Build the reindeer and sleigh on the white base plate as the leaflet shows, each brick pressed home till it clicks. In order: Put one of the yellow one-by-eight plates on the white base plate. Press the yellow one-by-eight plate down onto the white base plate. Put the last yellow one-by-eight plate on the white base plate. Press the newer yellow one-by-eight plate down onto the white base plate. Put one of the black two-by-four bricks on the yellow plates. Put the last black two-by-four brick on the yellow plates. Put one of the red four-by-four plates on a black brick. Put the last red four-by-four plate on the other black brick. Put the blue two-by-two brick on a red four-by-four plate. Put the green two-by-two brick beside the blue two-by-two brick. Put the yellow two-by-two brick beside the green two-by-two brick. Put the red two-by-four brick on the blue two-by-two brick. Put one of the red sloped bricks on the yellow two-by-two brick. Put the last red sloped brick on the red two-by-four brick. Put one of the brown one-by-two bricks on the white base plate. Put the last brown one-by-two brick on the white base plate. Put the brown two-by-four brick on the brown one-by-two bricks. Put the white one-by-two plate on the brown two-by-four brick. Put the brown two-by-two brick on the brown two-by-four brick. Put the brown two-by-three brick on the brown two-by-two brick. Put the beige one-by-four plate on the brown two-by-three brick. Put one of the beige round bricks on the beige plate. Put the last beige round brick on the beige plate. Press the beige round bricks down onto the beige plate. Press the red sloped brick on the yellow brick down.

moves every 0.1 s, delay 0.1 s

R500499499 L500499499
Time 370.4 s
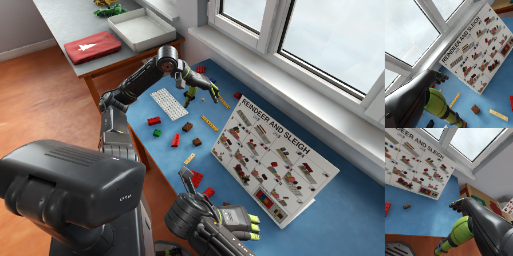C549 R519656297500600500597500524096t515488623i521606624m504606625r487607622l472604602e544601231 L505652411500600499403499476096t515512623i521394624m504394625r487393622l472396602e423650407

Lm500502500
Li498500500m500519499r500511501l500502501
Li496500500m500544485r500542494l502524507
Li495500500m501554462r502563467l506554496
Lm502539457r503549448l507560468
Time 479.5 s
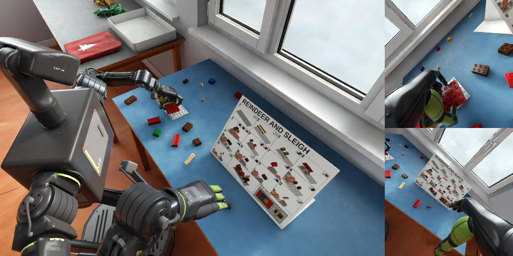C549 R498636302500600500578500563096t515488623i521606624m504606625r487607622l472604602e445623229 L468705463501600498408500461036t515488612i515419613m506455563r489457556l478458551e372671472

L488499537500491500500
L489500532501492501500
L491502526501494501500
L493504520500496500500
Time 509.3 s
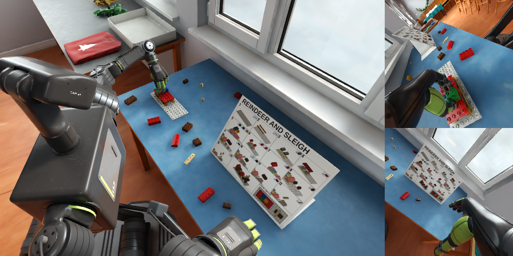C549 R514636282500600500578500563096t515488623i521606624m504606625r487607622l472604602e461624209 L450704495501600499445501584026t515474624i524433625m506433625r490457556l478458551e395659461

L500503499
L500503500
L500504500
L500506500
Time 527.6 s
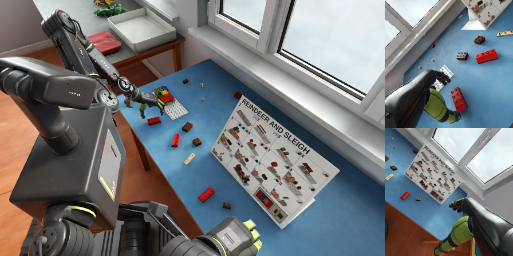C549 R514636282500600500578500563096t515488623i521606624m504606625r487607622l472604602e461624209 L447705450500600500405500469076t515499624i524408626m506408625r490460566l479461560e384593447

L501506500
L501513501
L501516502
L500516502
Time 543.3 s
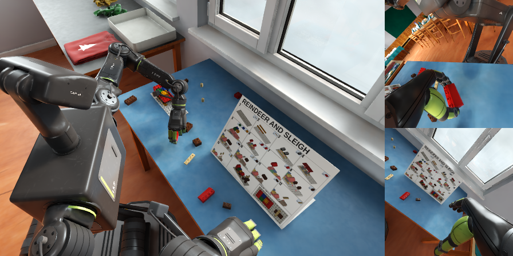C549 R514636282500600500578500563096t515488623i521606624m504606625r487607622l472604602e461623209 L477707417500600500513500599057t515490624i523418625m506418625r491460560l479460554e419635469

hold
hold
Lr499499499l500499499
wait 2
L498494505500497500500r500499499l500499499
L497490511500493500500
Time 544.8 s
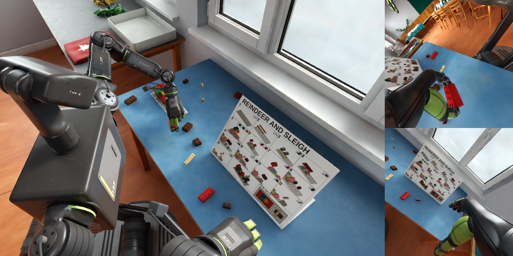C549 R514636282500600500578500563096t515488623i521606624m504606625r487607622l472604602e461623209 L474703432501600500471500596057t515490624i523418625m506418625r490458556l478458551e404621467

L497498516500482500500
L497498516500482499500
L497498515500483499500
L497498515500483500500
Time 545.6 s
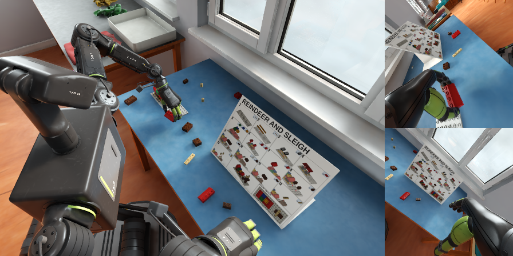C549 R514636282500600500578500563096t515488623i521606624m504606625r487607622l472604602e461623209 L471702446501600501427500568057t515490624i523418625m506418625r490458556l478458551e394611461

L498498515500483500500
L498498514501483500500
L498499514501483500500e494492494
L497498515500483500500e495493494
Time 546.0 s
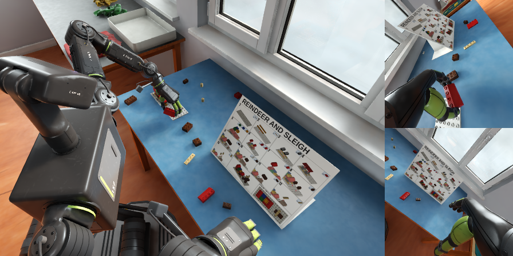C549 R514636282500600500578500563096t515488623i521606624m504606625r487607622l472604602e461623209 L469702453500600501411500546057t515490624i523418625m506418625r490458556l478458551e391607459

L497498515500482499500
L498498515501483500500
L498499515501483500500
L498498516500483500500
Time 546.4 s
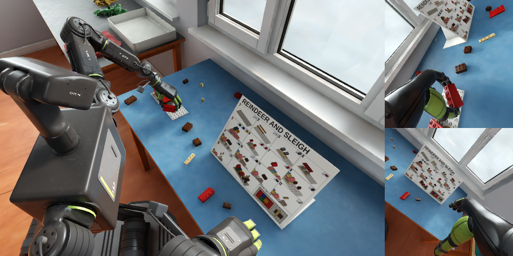C549 R514635282500600500578500563096t515488623i521606624m504606625r487607622l472604602e461624209 L468702459500600502402500522057t515490624i523418625m506418625r490458556l478458551e391602456

L497498515500483500500
L497498516501483500500
L498499516501483500500
L498499516500483500500
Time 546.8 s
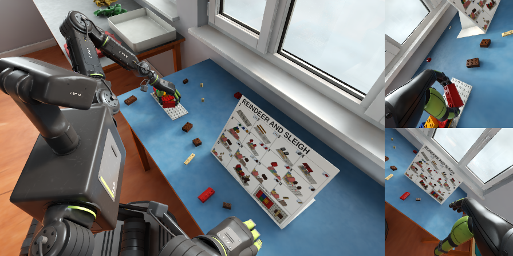C549 R514636282500600500578500563096t515488623i521606624m504606625r487607622l472604602e461624209 L466701466500600502400500496057t515490624i523418625m506418625r490458556l478458551e394597455

L497498517500482500500
L497498518501482500500
L497499518501483501500
L497500519500483501500
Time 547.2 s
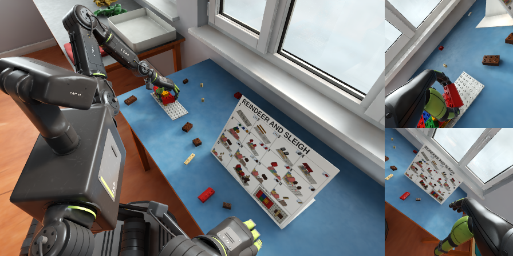C549 R514636282500600500578500563096t515488623i521606624m504606625r487607622l472604602e461624209 L465701474499600502405500469057t515490624i523418625m506418625r490458556l478458551e400591454

L497501520500484500500t501464492i500518497r500499500
L497503519501486500500
L497506512501492500500e512501504
L499507506
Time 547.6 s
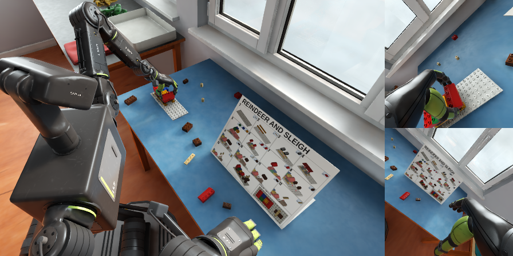C549 R514636282500600500578500563096t515488623i521606624m504606625r487607622l472604602e461624209 L463702483498600502415500448057t514490624i525418625m507418625r490457556l478458551e407589454

L500505502
hold
L500499499
hold
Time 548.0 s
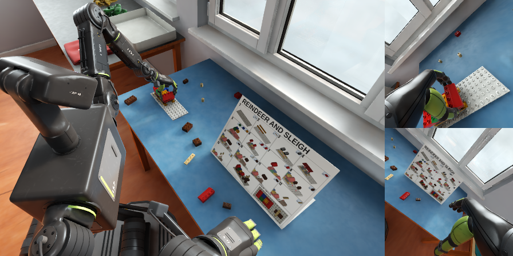C549 R514636282500600500578500563096t515488623i521606624m504606625r487607622l472604602e461623209 L463704484498600503416500446057t514490624i525418625m507418625r490457556l478458551e409591456

Lt504464492i498517498
hold
L500499501500499500500
L498500504500498500500
L498501505500498499500
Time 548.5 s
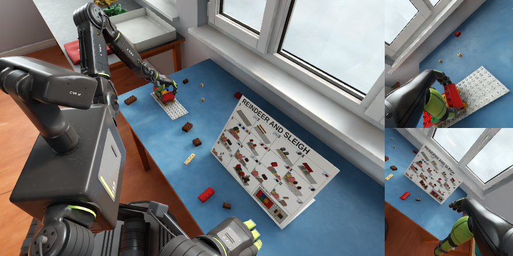C549 R514636282500600500578500563096t515488623i521606624m504606625r487607622l472604602e461623209 L463704484498600503416500445057t515490624i524418625m507418625r490457556l478458551e409590456

L499502502
L500502500
L500503499
L500504499
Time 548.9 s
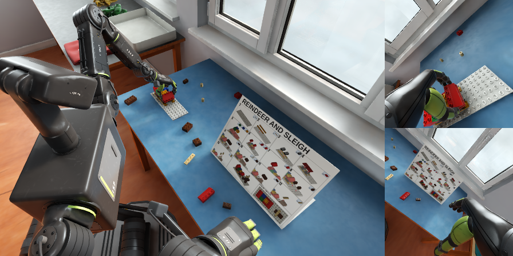C549 R514636282500600500578500563096t515488623i521606624m504606625r487607622l472604602e461623209 L462705486499600503417501444057t515490624i524418625m507418625r490457556l478458551e408592456

L500504500
L500505500
hold
hold
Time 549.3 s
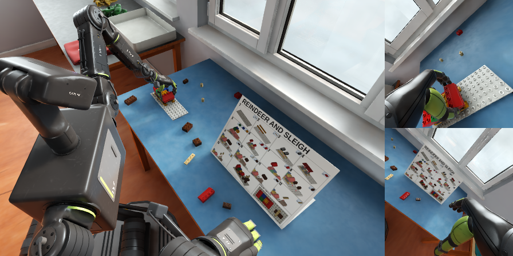C549 R514636282500600500578500563096t515488623i521606624m504606625r487607622l472604602e461623209 L462706486499600503417501444057t515490624i524418625m507418625r490457556l478458551e408593457

L500506500t504464492m499519495
L500507500
L499509501
L499512501
L499514501
L499515501
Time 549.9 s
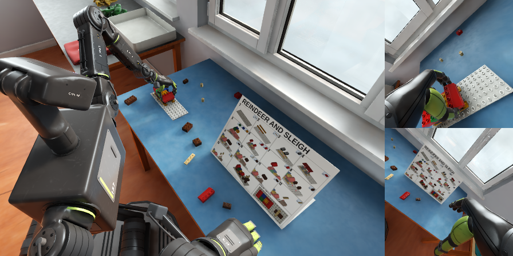C549 R514636281500600500578500563096t515488623i521606624m504606625r487607622l472604602e461623209 L463707486500600503417502444057t515491624i524418625m506418625r490457556l478458551e407594457

L498515501
L498515501
L498513501
hold
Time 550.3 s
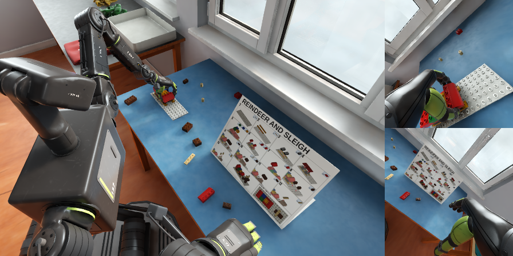C549 R514636281500600500578500563096t515488623i521606624m504606625r487607622l472604602e461623209 L463708486500600504417502444057t515492624i524419625m506419624r490457556l478458551e408595458

hold
hold
L499503499t502463493i498517498m500517497
L500500497t501472496i498513499m500513498
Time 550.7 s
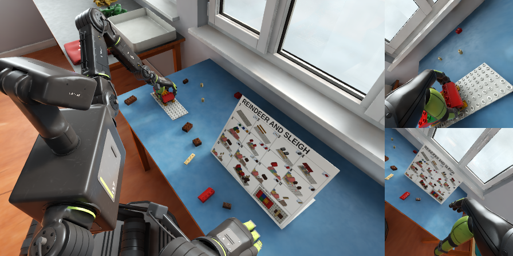C549 R514636282500600500578500563096t515488623i521606624m504606625r487607622l472604602e461623209 L462709486500600503417502444057t516491624i524419625m506419624r490457556l478458551e408596459

L501500497t500491500i500505500m500505500
Lt501502500i500499500m500500499
Lt501503500i500497500m500497500
Lt501504500i500495500m500495500
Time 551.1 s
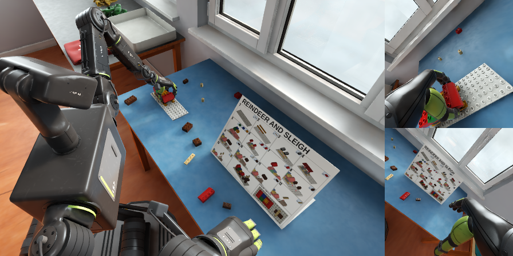C549 R514636282500600500578500563096t515488623i521606624m504606625r487607622l472604602e461623209 L463709486499600503417501444060t515493624i524418625m506418625r490457556l478458551e408595458

Lt500505500i500493500m500493501r500501502l501502502
L500499500t499502500i500496500m500495500r500502506l500501503
Lt499499500m500499500r500502506l501502506
L500498500r500501502l500501503
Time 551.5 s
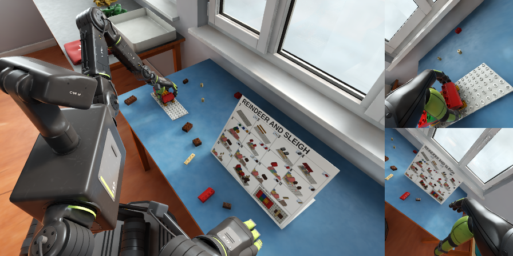C549 R514636282500600500578500563096t515488623i521606624m504606625r487607622l472604602e461623209 L462709486499600503417501444072t516498624i524411625m507411625r490459559l478459553e408595458

L500492500t500498500r500500502l501502503
L501485499r500500502l500501503
L503479494500501500500r500501503
L506477488500503500500t500503500i500496500m500496500r500500502
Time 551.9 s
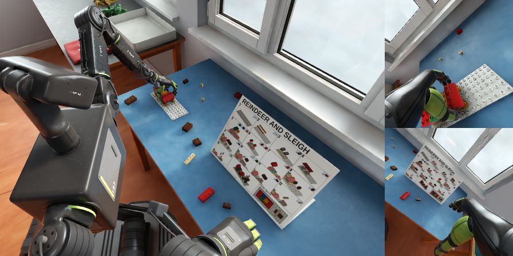C549 R514636282500600500578500563096t515488623i521606624m504606625r487607622l472604602e461623209 L463706486499600503417501444069t515496624i524411625m507412625r490460563l479461557e408593457

L512477479500508501500r500500502l500500501
L516479472500513501500
L518483469500516500500
L518486468500517500500
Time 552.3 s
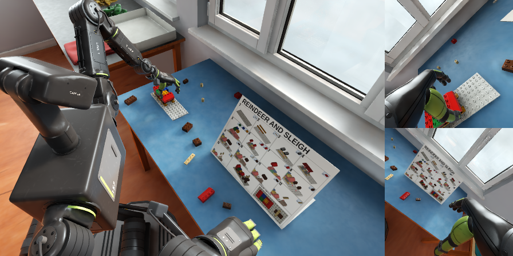C549 R514636282500600500578500563096t515488623i521606624m504606625r487607622l472604602e461623209 L467697478499600503411500453075t515498624i524408625m507408625r490460566l478461559e408585451

L518488469499517500500
L518489470499517500500
L517489471500517500500
L516489472500517500500
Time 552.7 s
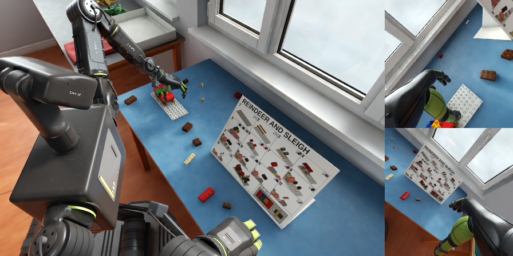C549 R514636282500600500578500563096t515488623i521606624m504606625r487607622l472604602e461623209 L475691464499600503403500478076t515498624i524408625m507408625r490460566l478461559e408582449

L516489472499517500500
L516490472499516500500
L516490472499516500500
L516489472499517500500
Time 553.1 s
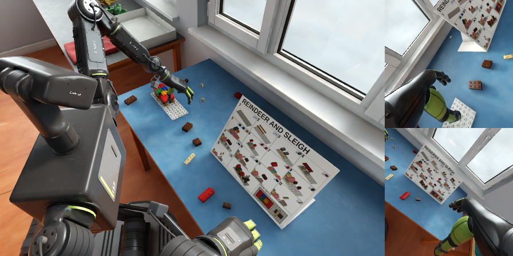C549 R514636282500600500578500563096t515488623i521606624m504606625r487607622l472604602e461623209 L482687452500600503400500503076t515498624i524408625m507408625r490460566l478461559e410581448

L516489472500517500500e505503503
L516490472500517500500
L517490471499516500500
L517489470499516500500
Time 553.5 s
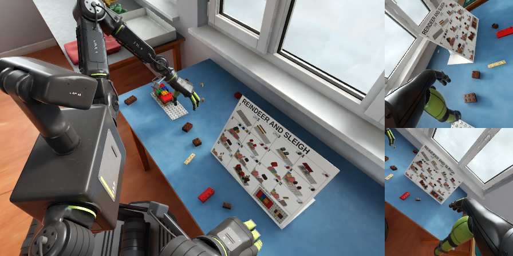C549 R514636282500600500578500563096t515488623i521606624m504606625r487607622l472604602e461623209 L490682440500600503404499528076t515498624i524408625m507408625r490460566l478461559e413581449

L517489471500516500500
L516489473500514500500
L514491476499511500500
L511492479499509500500
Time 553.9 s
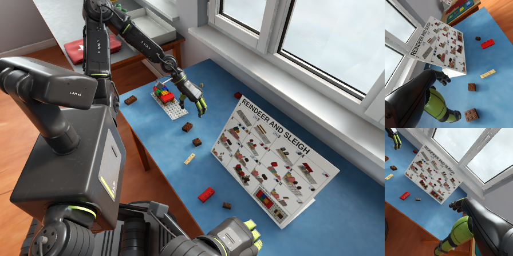C549 R514636282500600500578500563096t515488623i521606624m504606625r487607622l472604602e461623209 L497678427500600503413499550076t515498624i524408625m507408625r490460566l478461559e420582450

L509493484499507500500
L507495489500505500500
L503497494500503500500
hold
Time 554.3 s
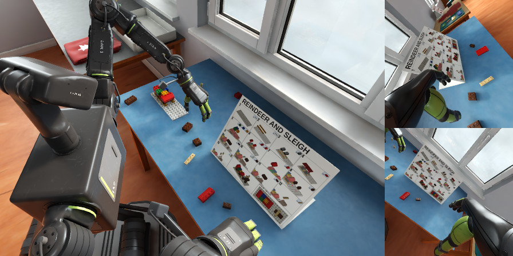C549 R514636282500600500578500563096t515488623i521606624m504606625r487607622l472604602e461623209 L501675420500600502419499559076t515498624i524408625m507408625r490460566l478461559e425582450

hold
L500500500
hold
B500501499
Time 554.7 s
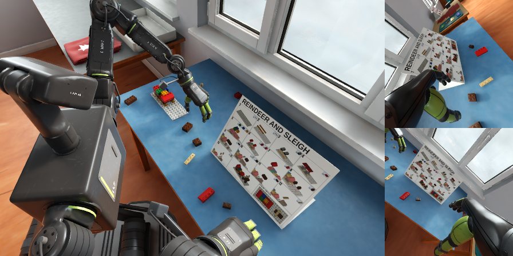C549 R514636282500600500578500563096t515488623i521606624m504606625r487607622l472604602e461623209 L502675419500600502420499560076t515498624i524408625m507408625r490460566l478461559e425582450

B497506492
B491515480
B485526465
B480537452
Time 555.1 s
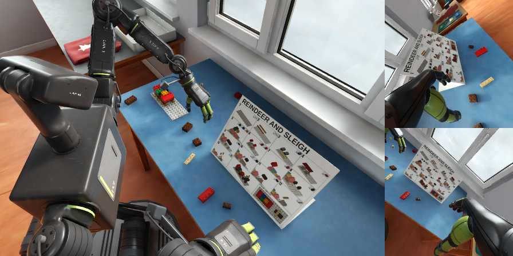C549 R512636281500600500579500561096t515488623i521606624m504606625r487607622l472604602e456623210 L503675419500600503422498562076t515498624i524408625m507408625r490460566l478461559e427582452

L497499504499500499500 B476545441
B473551434
L500500501 B472555429
B471556427
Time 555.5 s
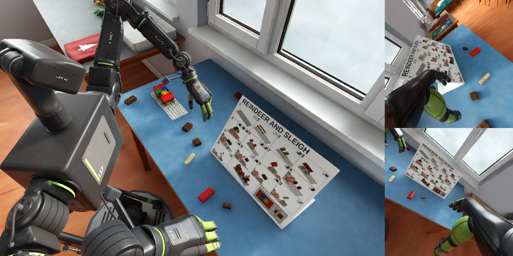C549 R489635285500600500588500547096t515488623i521606624m504606625r487607622l472604602e424623223 L504675422501600502433499574076t515498624i524408625m507408625r490460566l478461559e435582467

B472555428
B474551433
B477545442
B480537452
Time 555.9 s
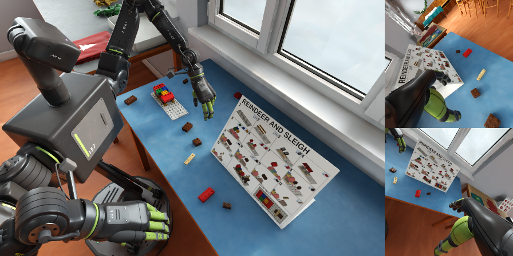C549 R464635294500600500596500527096t515488623i521606624m504606625r487607622l472604602e386624247 L508675424501600501451500587076t515498624i524408625m507408625r490460566l478461559e450582483

B485527465
B491516478
L500499496
hold
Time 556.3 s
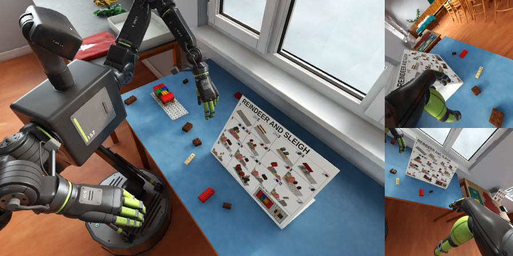C549 R452635301500600500599500516096t515488623i521606624m504606625r487607622l472604602e369624263 L510675426501600501461500592076t515498624i524408625m507408625r490460566l478461559e460582490

hold
hold
hold
hold
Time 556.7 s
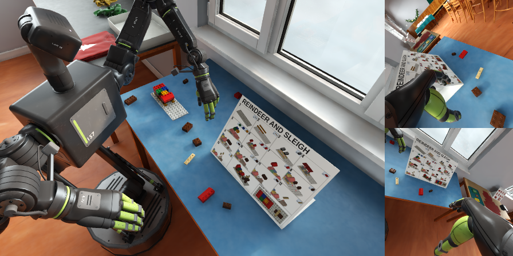C549 R452636299500600500599500515096t515488623i521606624m504606625r487607622l472604602e369623263 L510675424501600502461499592076t515498624i524408625m507408625r490460566l478461559e460582490

hold
hold
hold
Le500504504
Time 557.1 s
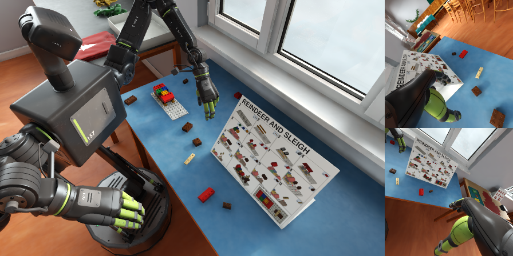C549 R452636300500600500599500515096t515488623i521606624m504606625r487607622l472604602e369623263 L510675425501600501461499592076t515498624i524408625m507408625r490460566l478461559e460582490

Le500510510
Le500515514
Le500517515
Le500519516
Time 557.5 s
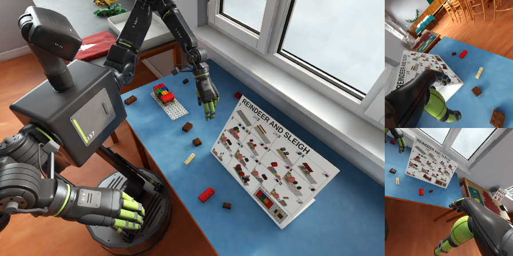C549 R452636300500600500599500515096t515488623i521606624m504606625r487607622l472604602e369623263 L510675425501600501461499592076t515498624i524408625m507408625r490460566l478461559e460586494

Le500522517
L500499500e500525517
Le501529517
L500499501e501533518
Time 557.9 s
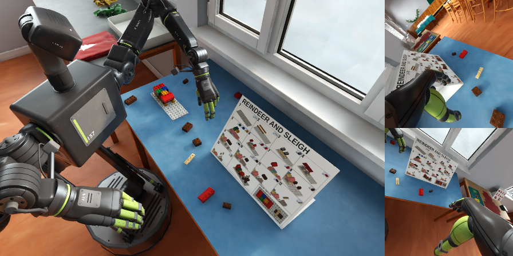C549 R452636300500600500599500515096t515488623i521606624m504606625r487607622l472604602e369624263 L510675425501600501461500592076t515498624i524407625m507408625r490460566l478461559e460596501

Le502536516
Le503539514
Le503540512
L500500497500501499500e506545508
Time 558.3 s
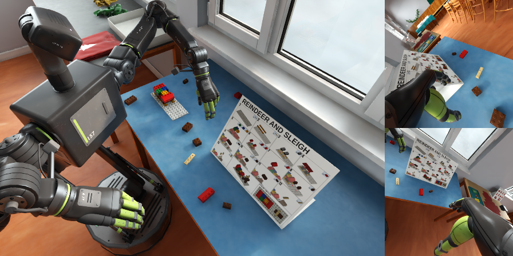C549 R452636300500600500599500515096t515488623i521606624m504606625r487607622l472604602e369623263 L510675425501600501461500592076t515498624i524407625m507408625r490460566l478461559e460611508

L500503491500503499500e515564503
L500505485501506500500e522586491
L500508477501509500500
L501511471500512500500
